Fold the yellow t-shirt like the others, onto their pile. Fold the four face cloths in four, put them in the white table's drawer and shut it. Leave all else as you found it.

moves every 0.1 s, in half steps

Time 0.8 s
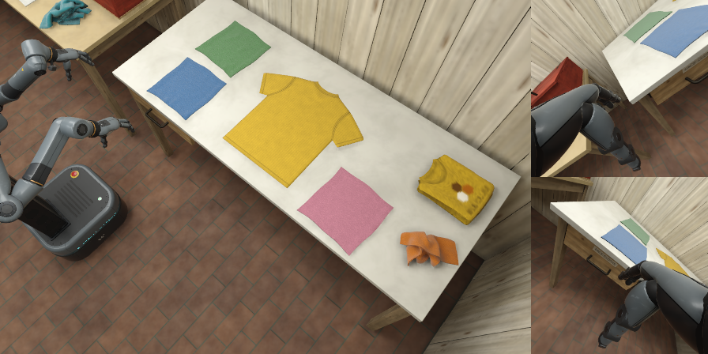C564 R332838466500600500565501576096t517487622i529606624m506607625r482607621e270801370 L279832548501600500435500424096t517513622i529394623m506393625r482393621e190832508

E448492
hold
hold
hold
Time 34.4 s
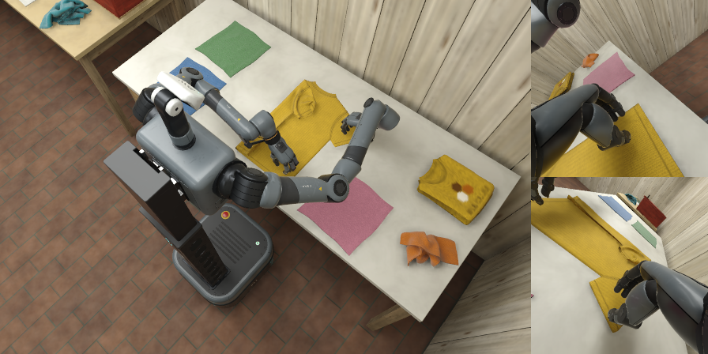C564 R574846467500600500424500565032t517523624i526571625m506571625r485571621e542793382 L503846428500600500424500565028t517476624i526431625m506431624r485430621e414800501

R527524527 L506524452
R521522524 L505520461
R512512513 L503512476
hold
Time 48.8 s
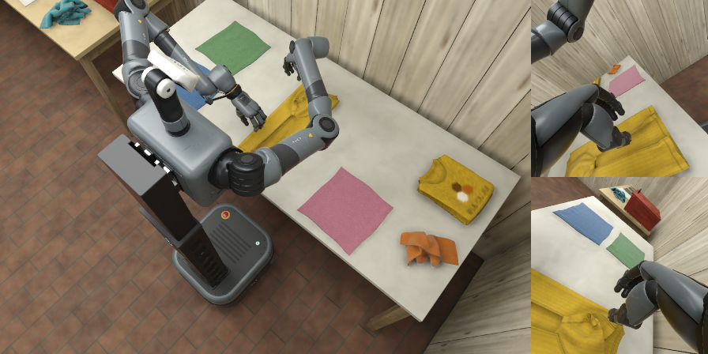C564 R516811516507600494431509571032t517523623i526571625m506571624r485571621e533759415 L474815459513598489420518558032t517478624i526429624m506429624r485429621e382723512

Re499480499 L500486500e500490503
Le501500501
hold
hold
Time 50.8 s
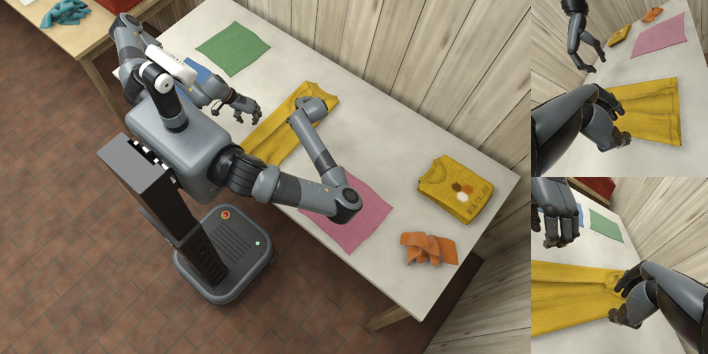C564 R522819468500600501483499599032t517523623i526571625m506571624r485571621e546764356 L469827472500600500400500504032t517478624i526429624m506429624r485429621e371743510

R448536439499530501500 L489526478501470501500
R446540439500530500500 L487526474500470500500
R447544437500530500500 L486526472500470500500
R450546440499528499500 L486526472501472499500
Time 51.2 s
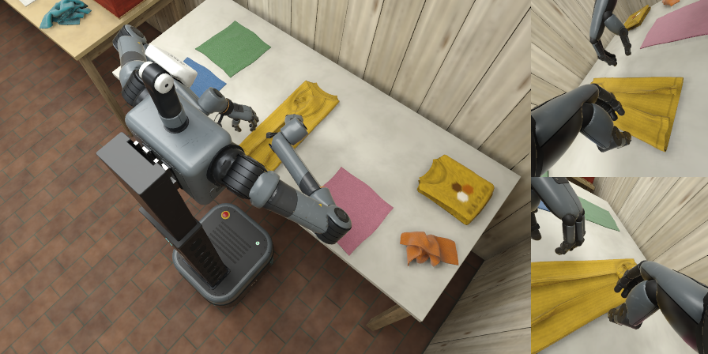C564 R510827455500600501506499600032t517523623i526571625m506571624r485571621e538773345 L467833467500600500402500481032t517478624i526429624m506429624r485429621e370754508

R451546445499528499500 L487528474501472499500
R453544450500524500500 L490530477500476500500
R459542456500518500500 L493530480500482500500
R461544462499514499500 L493532483500486500500e512534489
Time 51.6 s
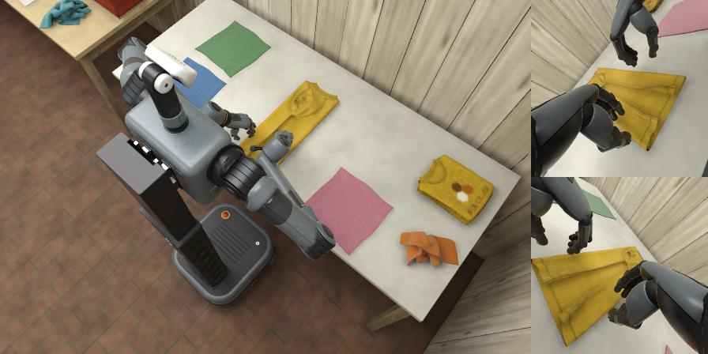C564 R499837443500600501525499597032t517523623i526571625m506571624r485571621e527782335 L464840462500600500407500462032t517478624i526429624m506429624r485429621e371765505

R464542468499514499500 L494532484500488500500
R465540472500512500500e466522482 L495530486501488501500
R465538475500510500500 L495528486500488500500
R470534478500510500500 L497526487500490500500
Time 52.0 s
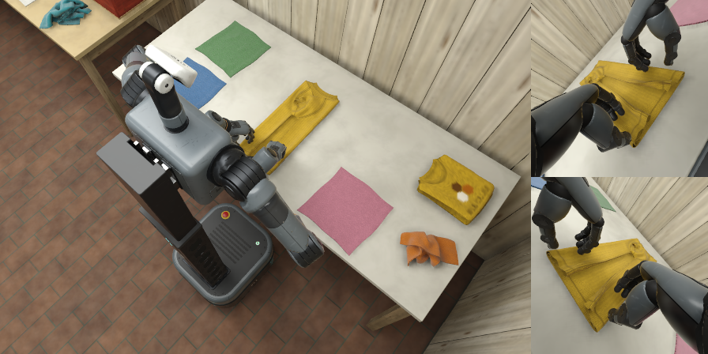C564 R492845437500600501533499594032t517523623i526571625m506571624r485571621e519787331 L463846459500600500411500454032t517478624i526429624m506429624r485429621e373772502

R474530483499508501500 L498520489500492500500
R485518489 L499512493
R496506498500502500500
hold
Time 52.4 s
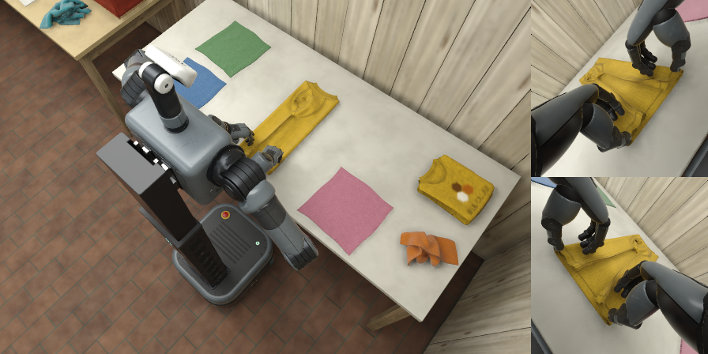C564 R489848435500600500536500593032t517523623i526571625m506571624r485571621e515790330 L463848458500600500413500452032t517478624i526429624m506429624r485429621e374775501

hold
R499504499 L499506501
R497510497 L499510501
R496516496500498500500 L499514499
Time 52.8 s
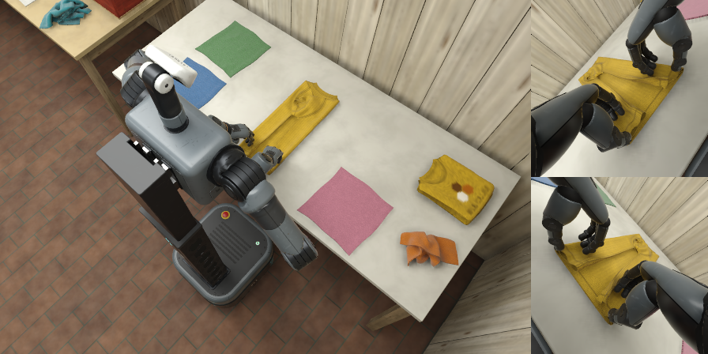C564 R489850435500600500536499593032t517523623i526571625m506571624r485571621e515790329 L463850458500600500412500452032t517478624i526429624m506429624r485429621e374775500

R499518496 L500516497
R499516496 L499516499
R497512497 L500512500t500499500i500499500r500501500
L500508500t500495499i500501500m500501500r500504500
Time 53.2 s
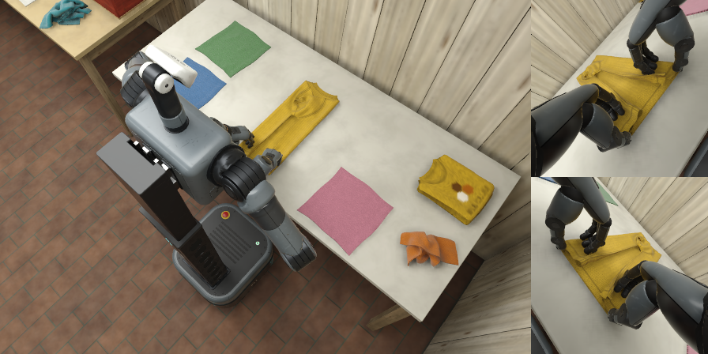C564 R488853434500600500536500593032t517523623i526571625m506571624r485571621e514790329 L463853458500600500412500452032t517477624i526429624m506429624r485430621e374776500

Lt500491499i500503500m500502500
L500500500t500490498i500505499
Lm500502500r500502500
Lt500498500i500502500m500502500r500503500
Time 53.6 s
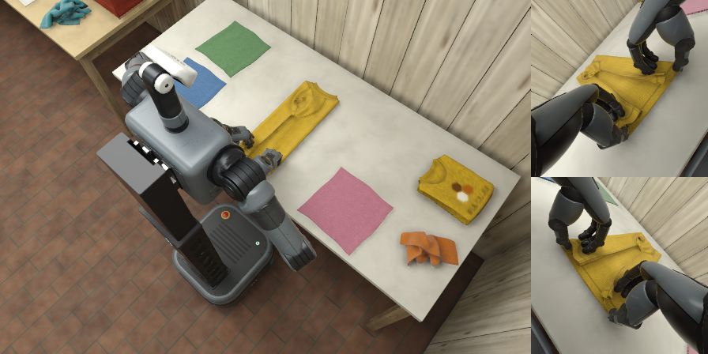C564 R488853434500600500536500593032t517523623i526571625m506571624r485571621e514790329 L463853458500600500412500452019t517468622i525433623m506431624r486434621e374777499

Lt500502501i500500501
Lt500503501
Lm500501500r500502500
hold
R500504500 L500502500t500502500
R500506500 L500504500
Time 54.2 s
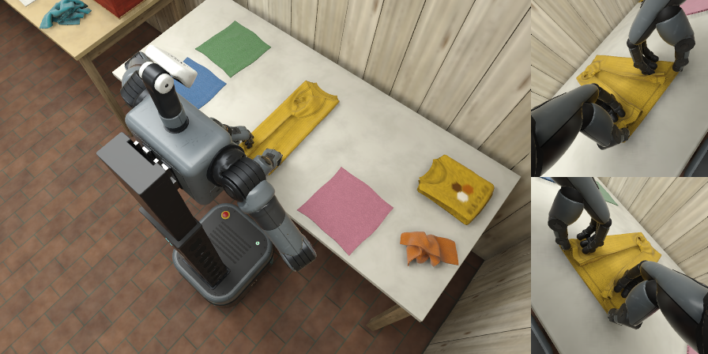C564 R488853434500600500536500593032t517523623i526571625m506571624r485571621e514790329 L463853458500600500412500452021t517471623i525433624m506432624r486437621e374777499

R500506500 L500506500
R500506500 L500506500
Rr500500499 Li500499500
Ri500499500
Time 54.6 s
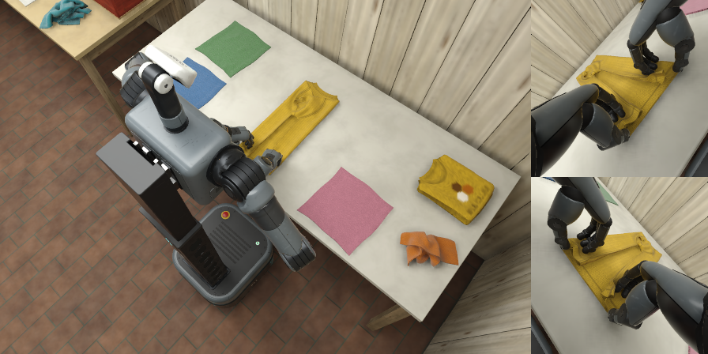C564 R488854434500600501536499593032t517523623i526571625m506571624r485571621e513790329 L463854458501600500412501452022t517472623i525434624m506433624r486437621e374777499

hold
L499504499500500503500t500501501
hold
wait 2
Rt500502500i500498500m500498500r500498501
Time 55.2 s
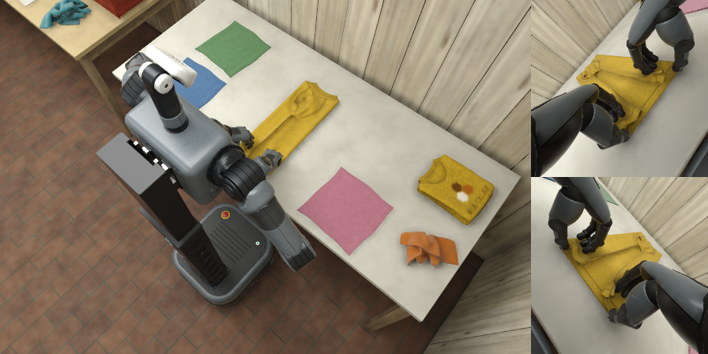C564 R488854434500600501536499593031t517523623i526571625m506570624r485571620e513791329 L463854457500600500412500452023t517472624i525433624m506433624r486437621e374777499

R501504501t500505500i500497500m500499500r501494501 L500504503r500499500
R503506503t501516497i499492498m500496499 L501506504i500501501m500501501r500497500
R503506503t503528491i499484496m500492498r500495500 L503506503t500496499i500500501m500500501r500500499
R503506503t504534485i498480493m500489496r500497499 L504506504t500490498i500502500m500501500r500501500
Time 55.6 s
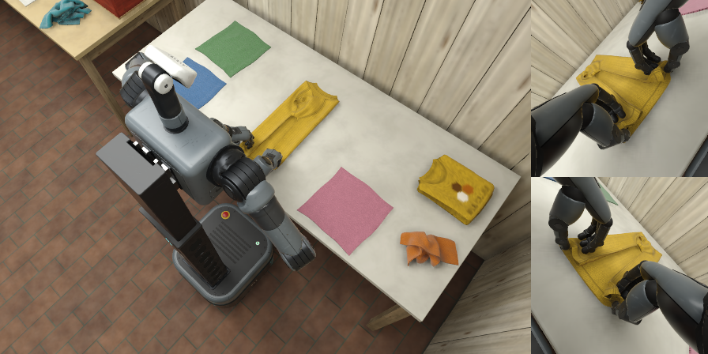C564 R488854435500600501536499593004t518542619i525560622m506565623r486565621e513791329 L464854458500600500412500452019t517471623i525436624m506434624r486436621e374777499

R504504504t503526488i499483494m500490497r500496500 L502506506t501481495i499507498m500504499r500503500
R504504504m500492498r500496500 L502504506t502475491i499511496m500506498
R504504504i499485495m500492498 L502504506t504473488i499515495m500508498r500502500
R504506504t503520490i499483494m500492498r500497500 L502506506t503478489i499514495m500508498r500502500
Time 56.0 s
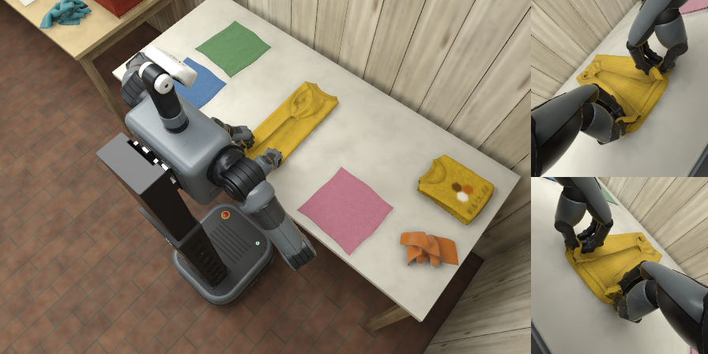C564 R489854436500600501536499593000t518544619i525561623m506561623r486561621e514791330 L464854459500600500412500452000t517456619i525440623m506439623r486439621e375777499

R504506504t503521490i499482494m500491498r500497500 Lt504477488i499516494m500507497r500502500
R505506506497500500500t503522489i498482493m500491497r500497500 L502506506t504476487i499517493m500508497r500503500
R507506505i498481493m500490497r500497500 L504506507t504476487i499518493
R507508505t503524488i498480492m500490496r500497500 L504506507m500508497r500502500
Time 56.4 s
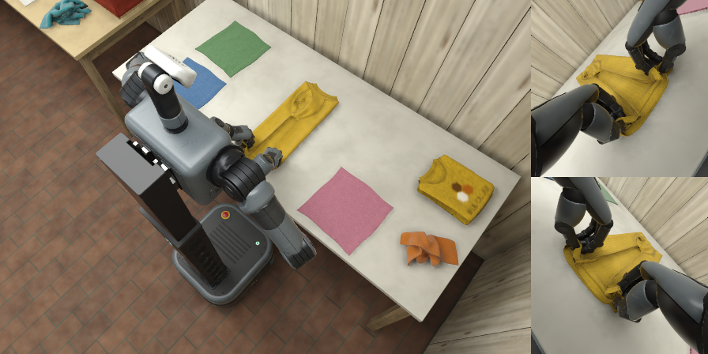C564 R489854437500600500536500593000t518544619i525560624m506560623r486558621e514791331 L465854459500600500412500452000t517455620i525440623m506441623r486442621e375777500

L502506506t504475487m500508497
R503506500m500490496r500498500 Li498518493r500502500
R503506500t503525487i498480492 Lt505474486i498519493m500509497
Rm500489496 Lr500502500
Ri498479491r500499500 Li498519492
Rt503526486 Lt505473485i498520492m500510496r500501500
Ri498479491m500489495r500499500 Lr500501500
hold
R503506500 L501506504t505472484r500501500
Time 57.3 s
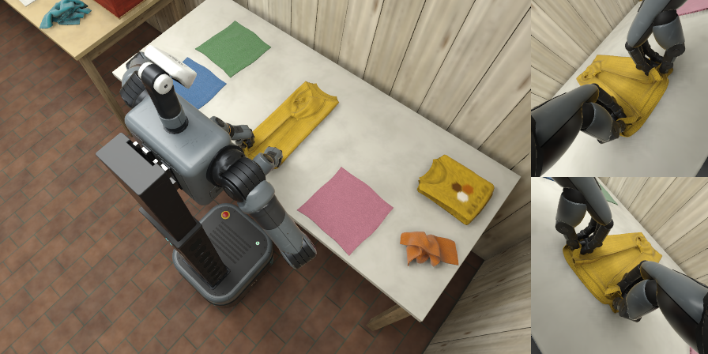C564 R490854437500600500536500593000t518543620i525560624m506559624r487555621e514792331 L465854459500600500412500452000t517456621i525441624m506442624r487445621e375777500

R505498503 L502498506i498520491
R508488506i498478491 L505488509r500501500
R509478508r500499500 L506478510
R508472509 L508472509
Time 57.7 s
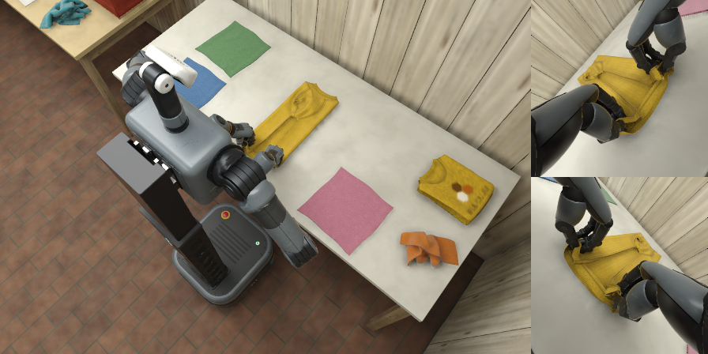C564 R491852438500600500536500593000t518543620i525560625m506559624r487554621e515791332 L466851461499600500412500452000t517455620i525441624m506442624r487446621e375776501

R509468510t504527486m500488495 L509470510
R511468512 L511468512
R512468516i498477490r500499500 L513468515500498500500
R513468518t504528485 L515468516e506480513
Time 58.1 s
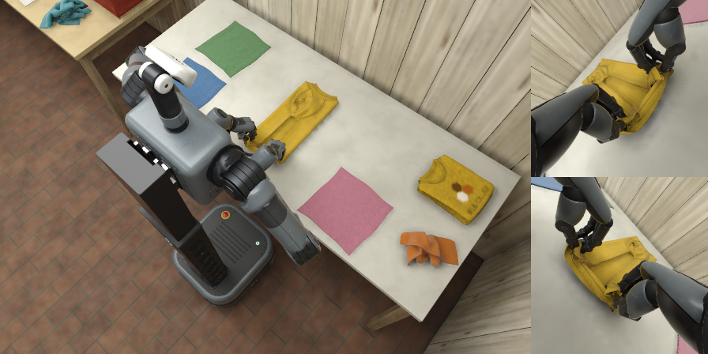C564 R493845441500600500536500593000t518544621i525560625m506559625r487553621e518791334 L468845463500600500413500451000t517455620i525441624m506442624r487446621e375773502

R514466519m500487494 L516466518e509476516
R517462519r500499500 L517464519
R520462522 L520464522
R523462525e524492524 L523462525
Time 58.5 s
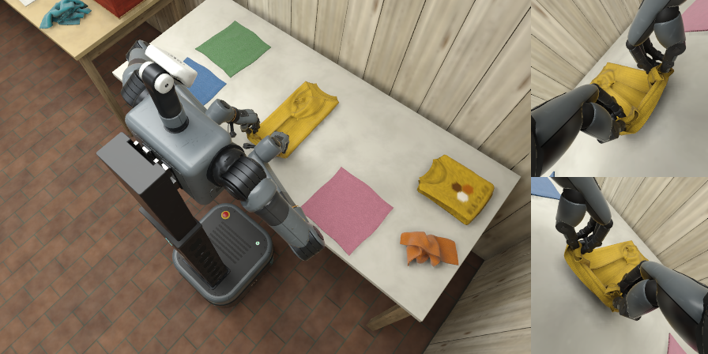C564 R497837445500600499535500593000t518544621i525560625m506559625r487552621e521790338 L472837468499600500413500451000t517455620i525441624m506442624r487446621e377768505

R527462530 L527462530
R529462533 L529464533
R529464536 L529464536
R530464537501500501500 L530464537
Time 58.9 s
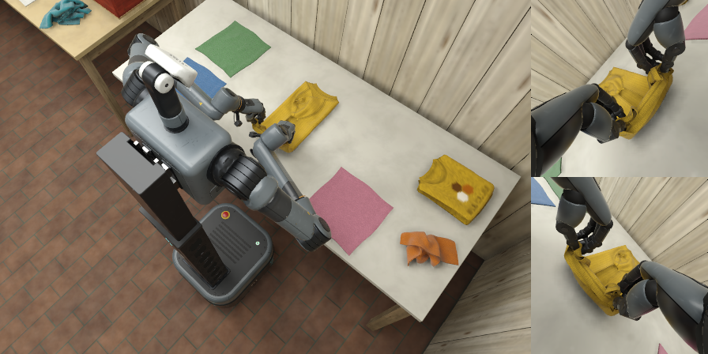C564 R503829452500600499535501594000t518544621i525560625m506559625r487552621e526789344 L478829475499600500413499451000t517455620i525441624m506442624r487446621e380763508

R535466539 L535466539e519470515
R537468542 L537470542
R540472545 L540472545
R541476546 L538476546
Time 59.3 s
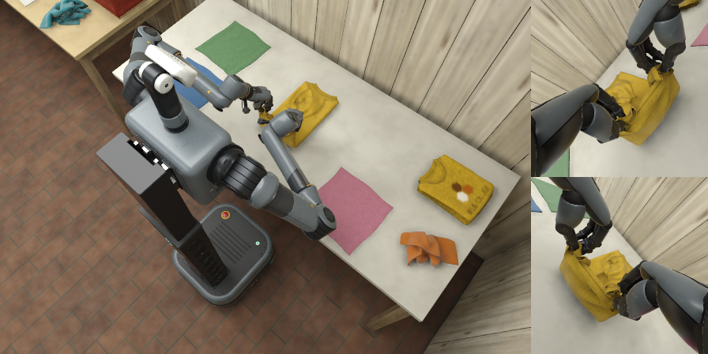C564 R511823461500600500535501594000t518544621i525560625m506559625r487552621e530787353 L486823484499600500413499451000t517455620i525441624m506442624r487446621e384757511

R542478548 L540480548
R544480549 L542482551
R542484551e517486544 L545484551e526482509
R541490546 L541490546
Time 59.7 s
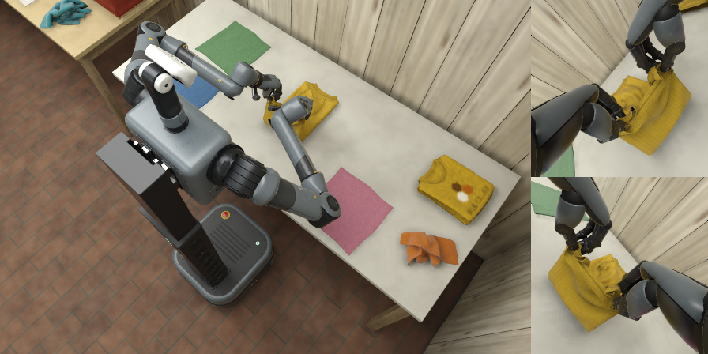C564 R520819472500600499535501594000t518544621i525560625m506559625r487552621e534785362 L495819494499600500413499451000t517455620i525441624m506442624r487446621e389754513

R527494530 L527494530
R509498510
hold
hold
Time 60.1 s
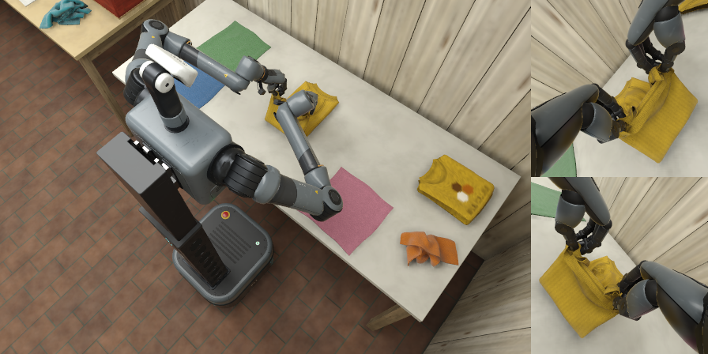C564 R524818475500600499535501594000t518544621i525560625m506559625r487552621e535784365 L499818498499600500413499451000t517455620i525441624m506442624r487446621e391753513

hold
hold
L501502501
R500500500
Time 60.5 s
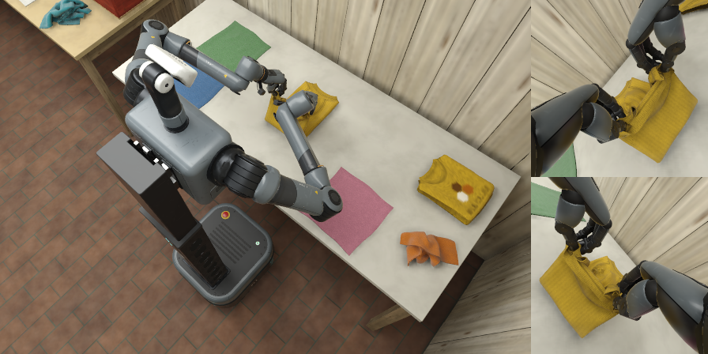C564 R524818475500600500535500594000t518544621i525560625m506559625r487552621e535784365 L499818498499600500413499451000t517455620i525441624m506442624r487446621e391753513

R500500500
hold
hold
R519502521 L519502521
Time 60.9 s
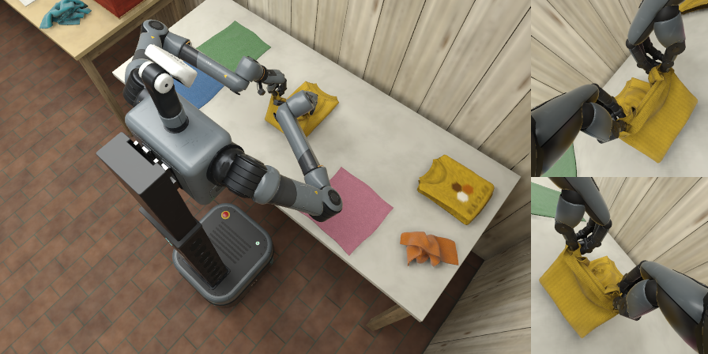C564 R524818475500600500535500594000t518544621i525560625m506559625r487552621e535784365 L499818498499600500413499451000t517455620i525441624m506442624r487446621e391753513

R537502542 L536504543
R546504552 L545506554
R546508552 L546508552499500499500
R544510549 L544510549e535498501
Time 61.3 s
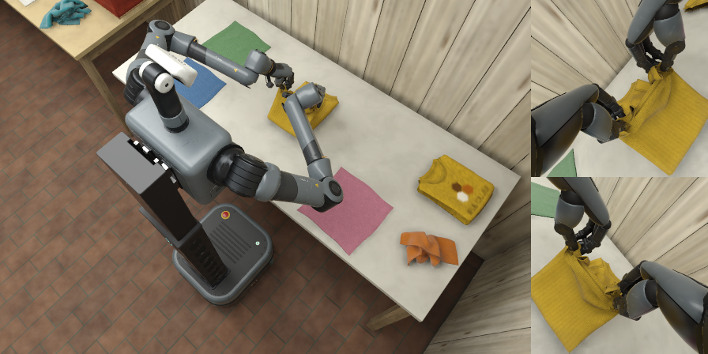C564 R533819485500600499535501594000t518544621i525560625m506559625r487552621e536783374 L507820508499600500413499451000t517455620i525441624m506442624r487446621e398754513

R540512545 L540510548
R537516542 L537516545
R537522542 L537522542
R534526542 L533526540
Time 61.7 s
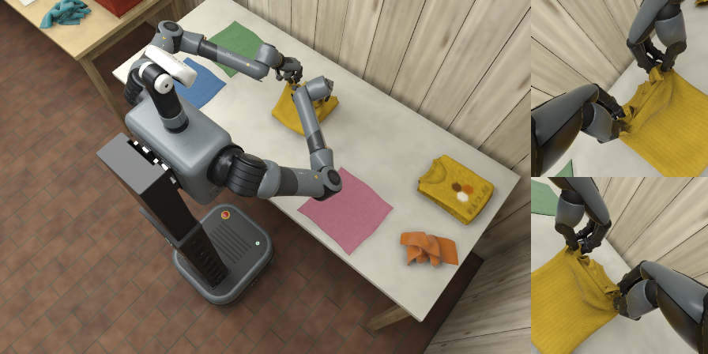C564 R540822494500600499535501594000t518544621i525560625m506559625r487552621e535782382 L515822517499600499413499451000t517455620i525441624m506442624r487446621e406755512

R535528539 L532528539
R531528534 L529528536
R528530531 L526530533
R525532528 L525530528
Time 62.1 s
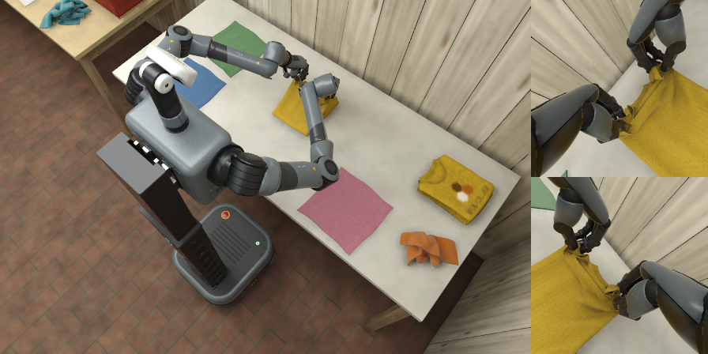C564 R548829503500600499535501594000t518544621i525560625m506559625r487552621e533781390 L522829526499600499413499451000t517455620i525441624m506442624r487446621e413758510

R523534525 L524532527
R521532524501500501500 L520532525
R519532521 L517532522
R516532518 L516532518e529508485
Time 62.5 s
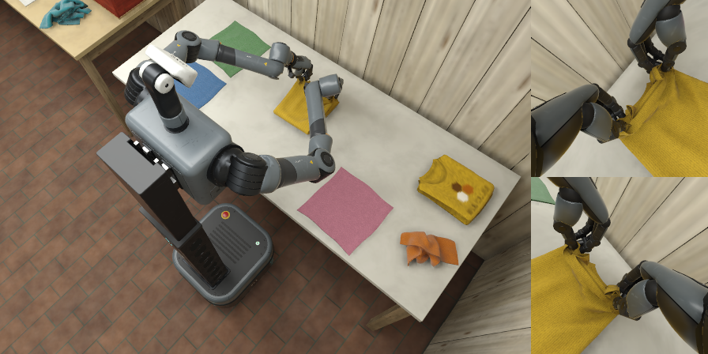C564 R553837508499600499535501594000t518544621i525560625m506559625r487552621e530780397 L527837531499600499413499451000t517455620i525441624m506442624r487446621e420761507

R512530516 L515530516
R512530513 L512528513
R511528512 L509530510
R509526510 L508528512
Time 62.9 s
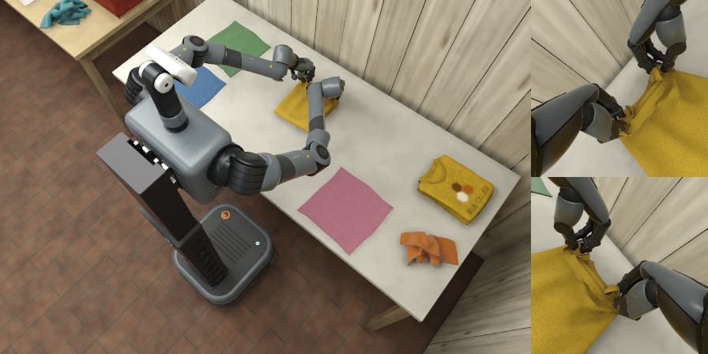C564 R555843512500600499535501594000t518544621i525560625m506559625r487552621e527779403 L530843534500600499413499451000t517455620i525441624m506442624r487446621e426764504

R508526509 L508526512
R507524507 L507524507
R505520506 L505520506
R503512503 L503512503
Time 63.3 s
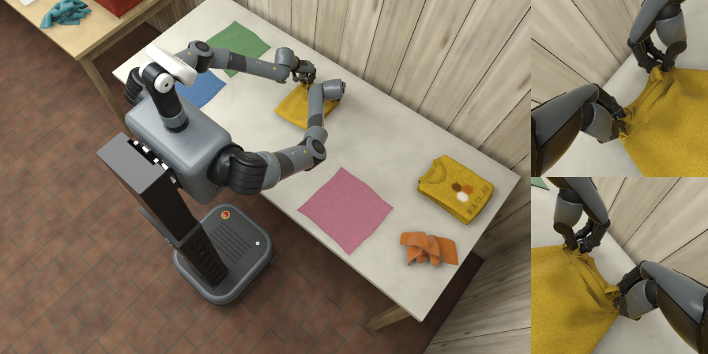C564 R557848514500600500535501594000t518544621i525560625m506559625r487552621e524779407 L532848536500600499413499451000t517455620i525441624m506442624r487446621e430766500

R500504500
hold
L500498500
hold
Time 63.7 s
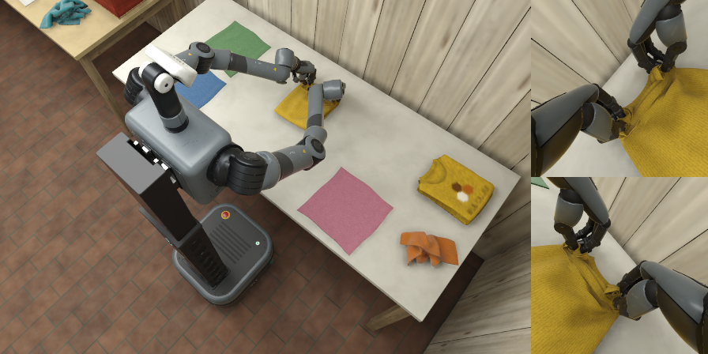C564 R557849514500600500535500594000t518544621i525560625m506559625r487552621e524779407 L532849536500600500413500451000t517455620i525441624m506442624r487446621e430767500

hold
hold
R503502503t503525487i498478491m500489495r500501500 L503502503t505475487i499518492m500509496r500499500
R505504506t501512495i499486495m500493497r500504500 L505504506t502489495i499511496m500504498r500497500
R508506512t499491502i500501499m500504499r499511500 L509504510t501510502i500497500m500494500r499491500
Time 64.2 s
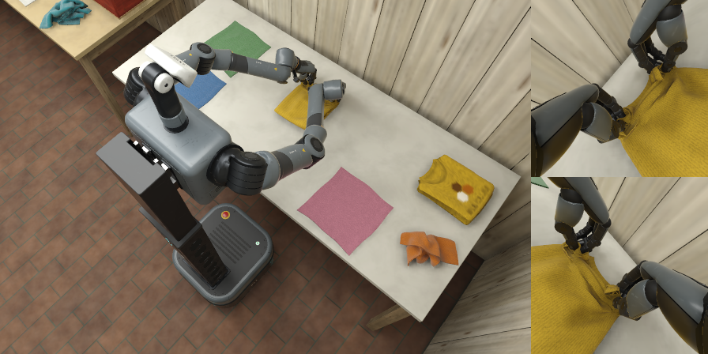C564 R557849514500600500535501594000t518544621i525560625m506559625r487553621e523779409 L532849537500600500413500451000t517456621i525441624m506442624r487445621e432767499

R513506515t499479503i501510500m500512500r499514500 L513504515t500522503i501488501m500487501r499488500
R513504518t499477502i501512499m500513499r499510499 L514502519t500524503i501486500m500486501
R513502518t499482501m500509500r499510500 L516500518i501490500m500491500r499491500
R510502518499500501500t499489500i500504500m500503500e465462557 L516496518t500506500i500497500m500498500
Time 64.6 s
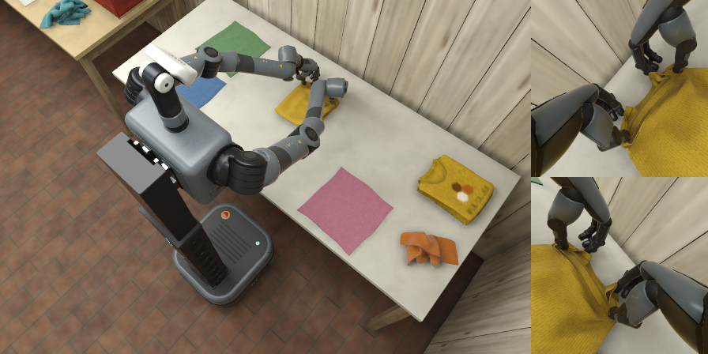C564 R560850518500600500535501594032t517523623i526570624m506571624r486567621e519774417 L535850541500600499413499451032t517477624i526429624m506429625r486433621e439767494

R512494516500500500500e458454564 L515492516
R512488511i500499500m500499500e468466542 Lt500498500i500501500
R505492503500502497500t500500501i500499500e488488513
Rt500504500e499498501
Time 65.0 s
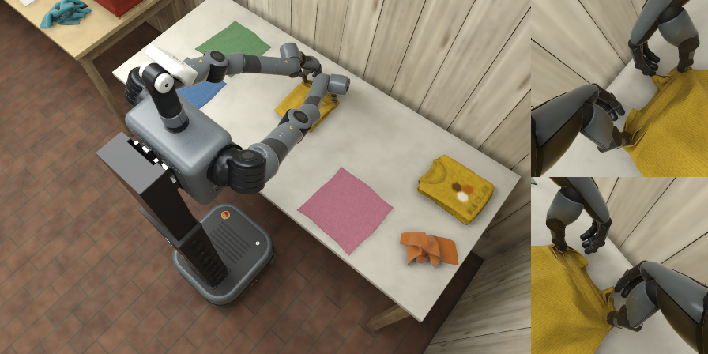C564 R563849520500600499536500593037t516517623i526571624m506571625r485571621e513768426 L537849543500600499413499451031t517477623i526429625m506429625r485430621e444767489

Rt500505500 L501498499
hold
hold
R500500500t501503500i500498500m500499500r500495500
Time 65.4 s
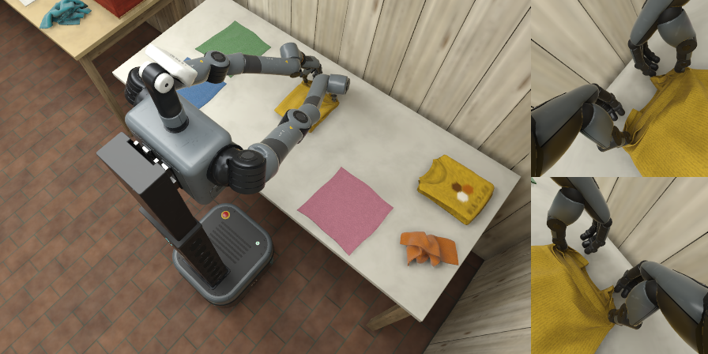C564 R563849520500600499536501593032t516522624i526571625m506571624r485571621e513768426 L537849543500600500413500451031t517477624i526429625m506429625r485430621e445767489

Rt501507499i500496500m500498500r501494500
Rt501508498i500496499m500497499
Rt500505499r500496500 L500498500
Rt500501500m500498500r500497500
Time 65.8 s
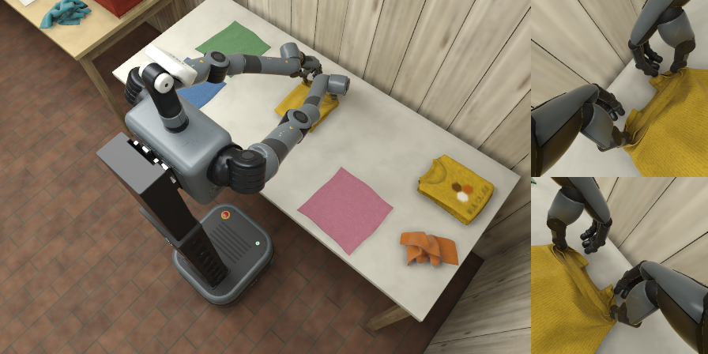C564 R563849520500600499536500593022t517529622i525566624m506568624r486564621e513768426 L537849543500600500413500451031t517477624i526429625m506429625r485430621e445767489

Rt500498501
R500500500i500501501m500500501
Rr500499500
hold
Ri500499500m500499500r500498500
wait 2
Rm500499500
hold
R496498498500498503500e511510488 L499494499
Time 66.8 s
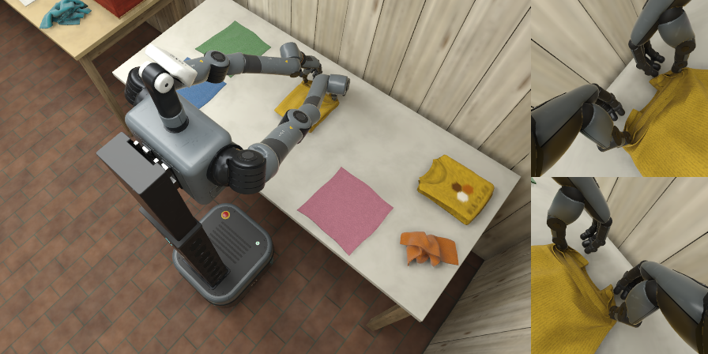C564 R563849520500600499536500593023t517527623i525566624m506566625r486561621e513768426 L537849543500600500413500451031t517477624i526429625m506429625r485430621e445767489

R499482499e535524461 L499478499
R504460499501500499500e550528448 L494464500
R504448496 L492454497
R499450490t499496500i500504500m500505500r499510500 L489454494
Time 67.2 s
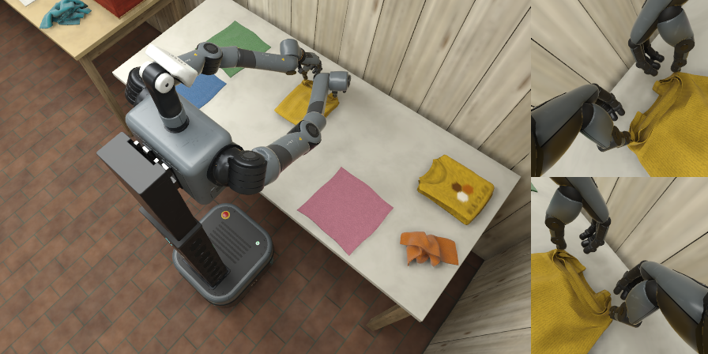C564 R563842520500600500535500594023t517527623i525566624m506566625r486561621e521772416 L536842542500600500413500451031t517477624i526429625m506429625r485430621e437763497

R494458487501498501500 L485460489e458470537
R491466481m500504500 L480466486500496500500
R486470472500496500500 L473470479500494500500
R478470463500494500500 L465472470500494500500
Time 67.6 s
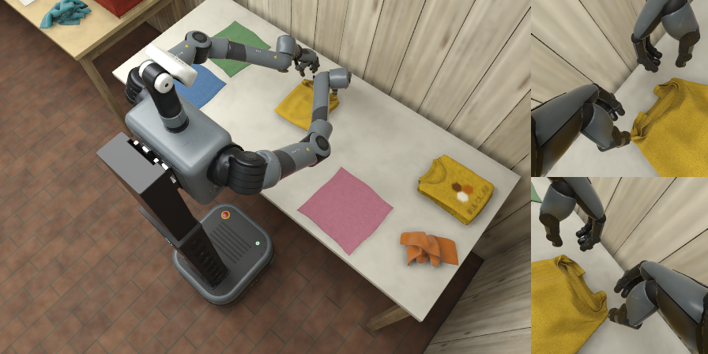C564 R561835516500600500534500594031t517523623i526570625m506571625r485570621e528775406 L533835540500600500414500449031t517477624i526429625m506429625r485430621e427758505

R470474454500494500500 L460476464500496500500
R468480448500494500500 L454480458499496501500
R466484447500494500500 L453486456497496500500
R466490450500494503500 L457490458499496499500
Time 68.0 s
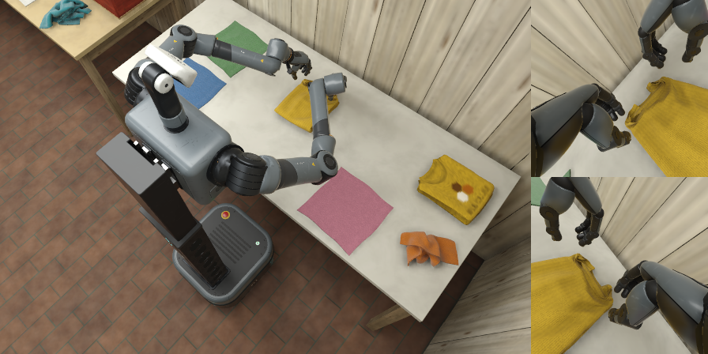C564 R554830505501600501530499595031t516523623i526570625m506571625r485571621e533780392 L523830531500600500416500446031t517477624i526429625m506429625r485430621e415757510

R469496453499496501500 L461496462500496500500
R475498463499496501500 L469498471
R487498482 L484500485499498501500
R497500497 Le500492503
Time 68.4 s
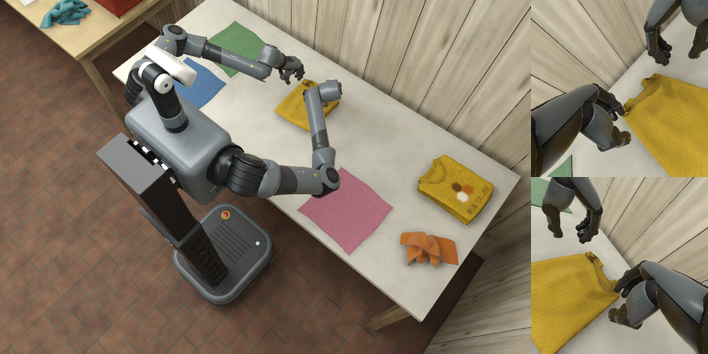C564 R549829497500600500527500596031t516523623i526570625m506571625r485571621e534782384 L516829525500600500417501444031t517477624i526429625m506429625r485430621e408757511

Re504494499
hold
hold
R482500486503498500500t500499500i500501500m500501500r500501500 L488502484501494499500t500501500i500499500m500499500r500499500
